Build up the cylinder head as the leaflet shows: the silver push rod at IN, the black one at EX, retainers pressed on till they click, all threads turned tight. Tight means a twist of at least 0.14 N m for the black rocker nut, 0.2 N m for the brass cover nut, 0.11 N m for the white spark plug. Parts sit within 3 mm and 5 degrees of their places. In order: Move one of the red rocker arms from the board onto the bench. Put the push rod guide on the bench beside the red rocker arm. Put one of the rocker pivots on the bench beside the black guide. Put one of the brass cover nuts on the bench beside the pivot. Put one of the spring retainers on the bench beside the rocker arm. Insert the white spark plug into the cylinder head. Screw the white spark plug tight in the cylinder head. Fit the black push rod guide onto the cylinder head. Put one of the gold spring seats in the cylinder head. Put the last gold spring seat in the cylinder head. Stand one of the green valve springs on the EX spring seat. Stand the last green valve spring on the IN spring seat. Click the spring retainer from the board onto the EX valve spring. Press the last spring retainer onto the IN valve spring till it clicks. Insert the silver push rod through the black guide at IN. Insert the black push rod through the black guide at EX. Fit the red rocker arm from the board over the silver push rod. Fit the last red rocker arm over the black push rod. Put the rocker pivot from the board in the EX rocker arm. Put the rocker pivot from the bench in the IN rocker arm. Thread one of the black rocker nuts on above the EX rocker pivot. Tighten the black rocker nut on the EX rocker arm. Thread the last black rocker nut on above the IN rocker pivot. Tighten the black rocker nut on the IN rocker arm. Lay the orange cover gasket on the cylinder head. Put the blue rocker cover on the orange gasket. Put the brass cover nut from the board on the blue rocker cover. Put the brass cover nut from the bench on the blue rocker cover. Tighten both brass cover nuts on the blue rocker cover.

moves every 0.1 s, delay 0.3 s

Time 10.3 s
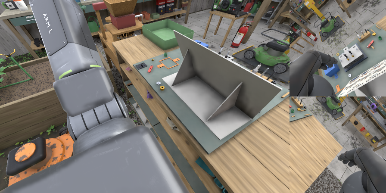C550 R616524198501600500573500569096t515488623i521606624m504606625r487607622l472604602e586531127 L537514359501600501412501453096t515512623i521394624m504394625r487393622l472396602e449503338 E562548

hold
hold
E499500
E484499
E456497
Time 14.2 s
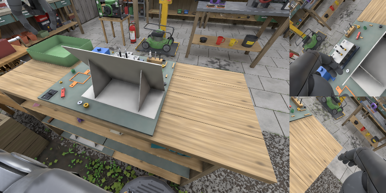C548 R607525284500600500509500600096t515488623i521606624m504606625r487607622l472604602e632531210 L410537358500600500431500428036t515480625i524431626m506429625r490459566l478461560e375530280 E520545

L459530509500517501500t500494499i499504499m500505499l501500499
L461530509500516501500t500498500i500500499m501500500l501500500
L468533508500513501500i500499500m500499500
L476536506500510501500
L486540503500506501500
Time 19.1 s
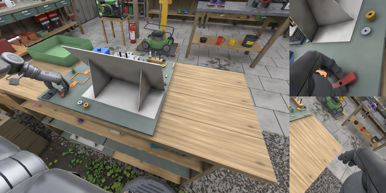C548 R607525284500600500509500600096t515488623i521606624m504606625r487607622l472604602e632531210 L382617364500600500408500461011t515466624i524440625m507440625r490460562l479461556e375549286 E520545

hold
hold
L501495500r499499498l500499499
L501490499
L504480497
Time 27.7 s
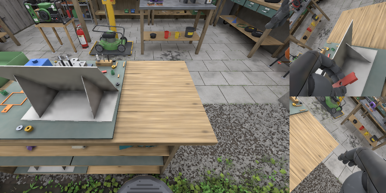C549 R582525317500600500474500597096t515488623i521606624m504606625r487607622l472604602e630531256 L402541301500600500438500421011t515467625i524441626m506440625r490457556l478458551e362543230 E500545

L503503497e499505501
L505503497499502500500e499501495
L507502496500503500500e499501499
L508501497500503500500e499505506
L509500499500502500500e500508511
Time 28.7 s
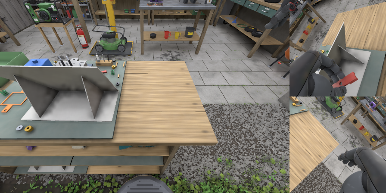C549 R582526317500600500474500597096t515488623i521606624m504606625r487607622l472604602e630531256 L408544298500600500434500425011t515467625i524441626m506440625r490457556l478458551e362551236 E500545

L519487517500495500500e507493534
Re500503502 L519487515500495500500e507491529
L518487513500495500500e507489526
Re500502501 L517487510500495500500e508489522
L516486509501496500500e508487517
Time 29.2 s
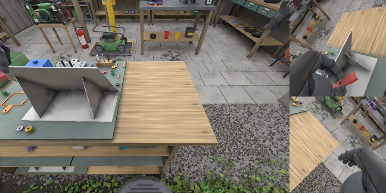C549 R582526317500600500474500597096t515488623i521606624m504606625r487607622l472604602e630531256 L417538306500600500441500419011t515467625i524441626m506440625r490457556l478458551e365549254 E500545

L514488508501496500500e508487515
L512490506500496500500e507491514
L510492504500497500500e506491510
L508493503500498500500e504492506
L505495502
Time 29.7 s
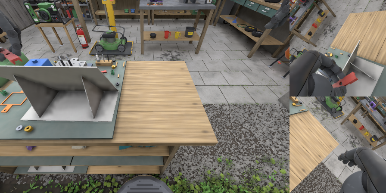C549 R582525317500600500474500597096t515488623i521606624m504606625r487607622l472604602e630531256 L424532310500600500448500415011t515467625i524441626m506440625r490457556l478458551e368543262 E500545

hold
hold
hold
L504503499500499500500
L510509499500498500500
L520518498500497500500
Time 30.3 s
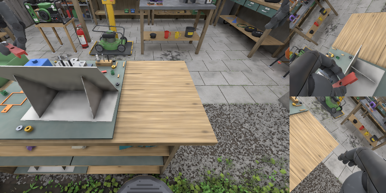C549 R582526317500600500474500597096t515488623i521606624m504606625r487607622l472604602e630531256 L427530312500600500450500414011t515467625i524441626m506440625r490457556l478458551e370540265 E500545

L530526497500497500500
L538533495500496500500
L542537495500495500500
L543539495500495500500
L543540495500495499500
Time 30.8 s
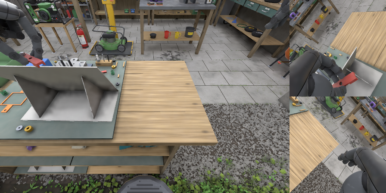C549 R582526317500600500474500597096t515488623i521606624m504606625r487607622l472604602e630531256 L435537311500600500453500412011t515467625i524441626m506440625r490457556l478458551e371542266 E500545

L543540495500494499500
L543539495500494500500
L543539496500495500500e529502536
L542539498500495499500
L541540503500495499500
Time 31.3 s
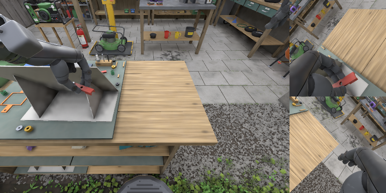C549 R582526317500600500474500597096t515488623i521606624m504606625r487607622l472604602e630531256 L460561308500600500463500407011t515467625i524441626m506440625r490457556l478458551e380544282 E500545

L540540510500494500500
L538539518501494500500
L536539523501495499500
L534539525500495499500
L533539525500495500500e535520516
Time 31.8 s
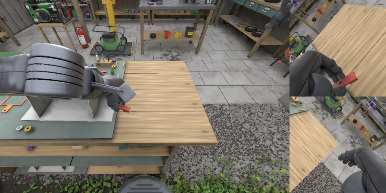C549 R582526317500600500474500597096t515488623i521606624m504606625r487607622l472604602e629531256 L482582310500600499472499404011t515467625i524441626m506440625r490457556l478458551e400551300 E500545

L530538523501495500500e532519512
L526536520501495500500e528519509
L518533515
L509529509501498499500
L502522504
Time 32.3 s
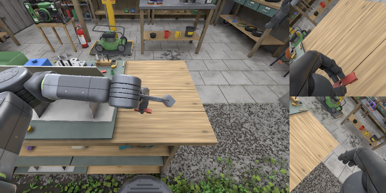C549 R582526317500600500474500597096t515488623i521606624m504606625r487607622l472604602e629531256 L500603322500600500481500402011t515467625i524441626m506440625r490457556l478458551e417562308 E500545

L499518501
L499514500500500500500
L499511499
L499506499
L499503500
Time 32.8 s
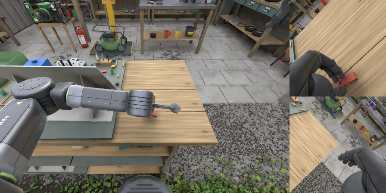C549 R581525317500600500474500597096t515488623i521606624m504606625r487607622l472604602e629531256 L504616326500600500483500401011t515467625i524441626m506440625r490457556l478458551e420569307 E500545

hold
hold
hold
hold
L499499499
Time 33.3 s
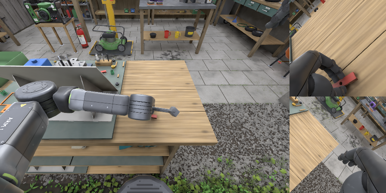C549 R582525317500600500474500597096t515488623i521606624m504606625r487607622l472604602e629531256 L504619326500600500483500401011t516467625i524441626m506440625r490457556l478458551e420570307 E500545

L498498498
hold
Lt504482493
hold
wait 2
Ri501500500r500492501l500499501 Lt501483494i498510496
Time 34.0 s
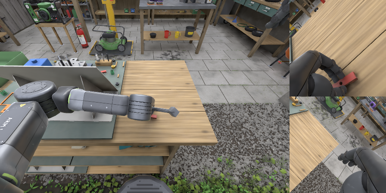C549 R582525317500600500474500597096t515488623i521606624m504606625r487607622l472604602e629531256 L504619326500600500483500401011t516466625i524440626m506440625r490457556l478458551e420570307 E500545

Ri502500500m501500500r500462496l502480507
Ri502500500m502500500r502437471l505448498
Rm502500500r502448450l507438471
Rr502475452l505460452
Rr501496474l502487464
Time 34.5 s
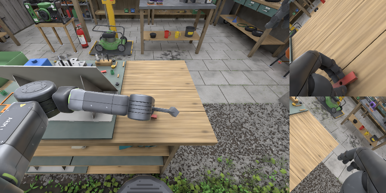C549 R582525317500600500474500597096t515488623i523605624m505606625r487565615l474579609e629531256 L504619326500600500483500401011t516466624i524441625m506441625r490457556l478458551e420570307 E500545

Rl500500483
Rl500501496
Rt500501500m500499500r500500498l500501497 Lt501491497i499505498m500504498
Rr500500499 Lt501500500i500501500m500501500
Lt500501500i500499500m500499500
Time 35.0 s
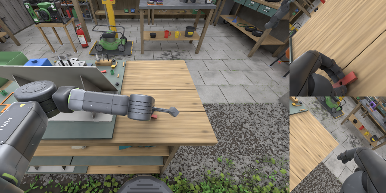C549 R582525317500600500474500597096t515488623i523606624m506606625r490540567l478538561e629531256 L504619326500600500483500401011t516466624i524441625m506441625r490457556l478458551e420570307 E500545

Lt500501500i500498500m500498500
Lt500501500i500498500m500497500
Lt500502500i500497500m500497500
Lt499505500i500495500m500495500r500502504l500501503
Lt499504500r500501503
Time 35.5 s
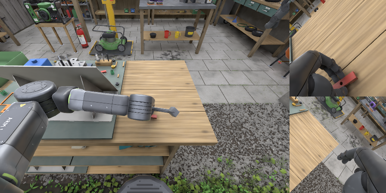C549 R582525317500600500474500597096t515489623i523606624m506606625r490540566l478539560e629531256 L504619326500600500483500401015t517469625i524439625m507439626r490457556l478458551e420570307 E500545

Lr500502507l501502506
Lr500501504
Lr500500504l500500503
Lr500500502l500500502
Lr500500502l500500502
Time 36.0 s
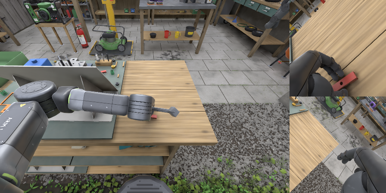C549 R582525317500600500474500597096t515489623i523606624m506606625r490540566l478539560e629531256 L504619326500600500483500401025t516473625i524433625m507434626r490459562l479461557e420570307 E500545

hold
L499498500t500497499i499502499m500502499r500501502
L499494500t500491498i499504499m499504499r500501500l501500499
L499485499t500497500i500501500m500501500r500501501l501500500
L499474499t500493499i500503500m500503499r500500499l500500499e502484503
L499465499t501489497i499506499m500506498r500500497l500500497e502478504
L500457500t499503500i500500501m500499500r500500501l500500501e503475504
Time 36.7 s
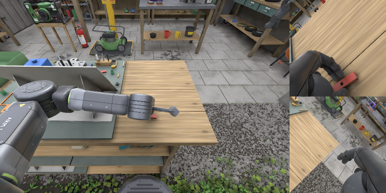C549 R582525317500600500474500597096t515489623i523606624m506606625r490540566l478539560e629531256 L504617326500600500483500401017t516468623i523436625m506436625r490460565l479461559e420569307 E500545

L499455499t499507502e503475503
L499452499i501496501r500500502l500500502e503473503
L499452499m500499501e505472502
L499452500t500501500
L499451500
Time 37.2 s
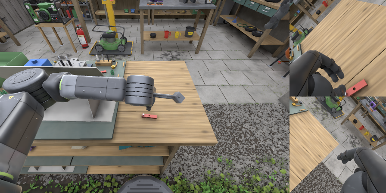C549 R582526317500600500474500597096t515489623i523606624m506606625r490540566l478539560e629531256 L504600326500600500483500401015t515467623i523437626m506437624r490460566l479461559e420560309 E500545

L499453499e501461497
L499452499e503457495
L499451499e501458492
L499452499e503459490
L499451500e504464490
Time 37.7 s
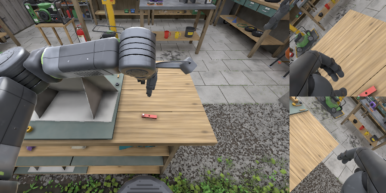C549 R582526317500600500474500597096t515489623i523606624m506606625r490540566l478539560e629531256 L504573326500600500483500401020t515471624i524435626m506436625r490460566l479461559e422539308 E500545

L498454499e503468489
L497454499e502466486
L491461497e496474487
L481472495e487484488
L467488492500499500500e470488483
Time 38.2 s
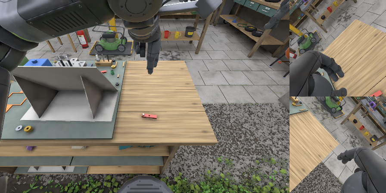C549 R582526317500600500474500597096t515489623i523606624m506606625r490540566l478539560e629531256 L504548326500600500483500401020t515471624i524435626m506436625r490460566l479461559e423519302 E500545

L453503488500498500500e456499481
L445513485e449512481
L442517484500499500500e447520479
L441518484500498500500e447523474
L441519484e448526468
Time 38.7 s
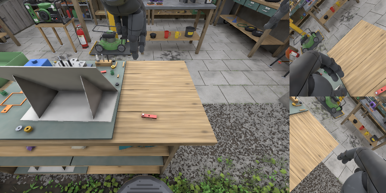C549 R581526317500600500474500597096t515489623i523606624m506606625r490540566l478539560e629531256 L491539322500600501485500401020t515471624i524435626m506436625r490460566l479461559e411515295 E500545

L442519484499498500500e449528462
L442518484
R497501500t500510501i500491501m500494500 L441518484499498501500
R494505500500501500500t500516501i500486501m500489500 L441518485
R488511501500502500500t500515501i501486500m500488500 L441518485500498500500
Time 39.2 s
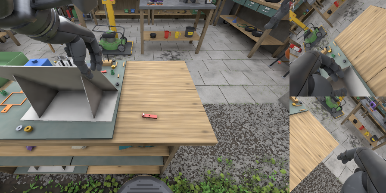C549 R582526317500600500474500597096t515489623i523606624m506606625r490540566l478539560e630531256 L461549314501600501487501401020t515471624i524435626m506436625r490460566l479461559e383528280 E500545

R480519502500503500500t500513500i501489500m500488500 L440519484
R473526503500504500500t500514500i500488500m500488500 L441518484500498501500
R469531503500505500500t500514500i500487500m500488500 L441518485
R468533504500505500500t500512500i500488500m500488500 L442518485500498500500
R468534504500505500500t500509500i500488500m500488500 L442519485e504522435
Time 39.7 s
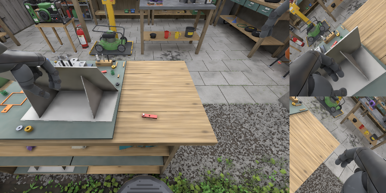C549 R576532318500600500477500597066t515508624i524587625m506590625r490540566l478539560e630533257 L427561305501600500490500400020t515471624i524435626m506436625r490460566l479461559e362548241 E500545

R468533504500505500500t500507500i500495500m500488500e494498514 L442518485500498500500e509521444
R468534505500506500500t500502500i500495500m500495500e491495517 L442518486e512518451
R467533505500506500500t500502500m500495500 L442518486500499501500e512512458
R467534504500505500500t501510498i499493499m500495498r500500499l501500499 L442520485499498501500
R468533505500505501500t500501500i500499500m500498500r500501500l501500500 L442519486
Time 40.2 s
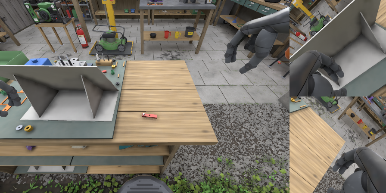C549 R560548319501600500486500599033t515523624i524570625m506572625r490540566l478539560e628532263 L399569298501600500493500400020t515471624i524435626m506436625r490460566l479461559e364557213 E500545

R469533505500505501500t500508498i499496499m500496499r500500499l501500499 L443518486500498501500
R468534505500505500500t499496501i500502501m500501501r500500501l500500501 L443518486
R468533504500505500500 L444518486500499501500
R468534504500506500500e471500533 L443518486500498501500e502510499
R469534505500506500500e468501532 L444518487e500511505
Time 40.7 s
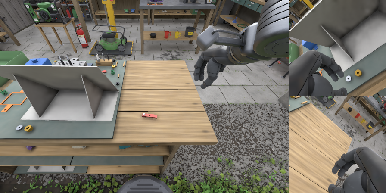C549 R541567321500600500496500600020t515531623i523565625m506566625r490540566l479539559e617531280 L365580289501600500497500400020t515471624i524435626m506436625r490460566l479461559e371562194 E500545

R469533505500505501500r500500499l500500499 L447517495500499500500e495505512
R469533505500505501500 L452517506500498501500
R469534505500505500500 L458517522500498501500
R469533505500505500500 L464517537
R470534504500505500500 L469518545500499501500
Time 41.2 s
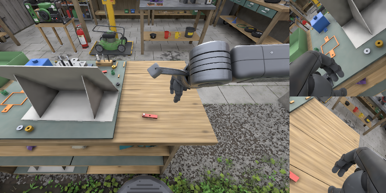C549 R525584323500600500505500600027t515526624i523567626m506567625r490540566l479539560e604532294 L338590283501600500499500400020t515471624i524435626m506436625r490460566l479461559e371565195 E500545

R472533504501505501500e462516519 L473519546500498501500
R479530503501504501500e469516514 L480519537
R487527501e478515509 L488519526
R494521500500501500500 L495515513
R498512500 L500509505
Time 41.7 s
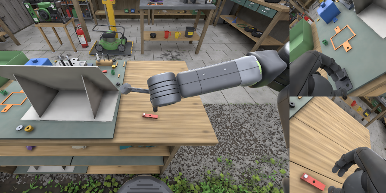C549 R508604325500600500516500599027t515526624i523567626m506567625r490540566l478539559e581542308 L317602302501600500502500400020t515471624i524435626m506436625r490460566l479461559e363558220 E500545

R501507499 L502505500
L502501500
L501499500
hold
hold
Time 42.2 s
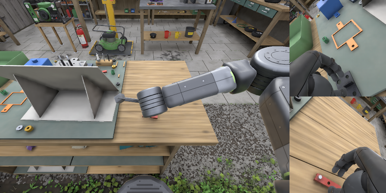C549 R505612325500600500517500599027t515526624i523567626m506567625r490540566l478539559e578546309 L315608307501600500502500400020t515471624i524435626m506436625r490460566l479461559e363557224 E500545

hold
hold
R502499500 L503498500
L504498500
L503498500
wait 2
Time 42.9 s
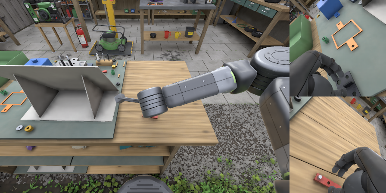C549 R505612325500600500517500599027t515526624i523567626m506567625r490540566l478539559e578546309 L315608307500600500502500400020t515471624i524435626m506436625r490460566l479461559e363557224 E500545

R501504499500499500500
R502509499500497500500
R502514499
R502516499500498500500
R501513499
R500508500
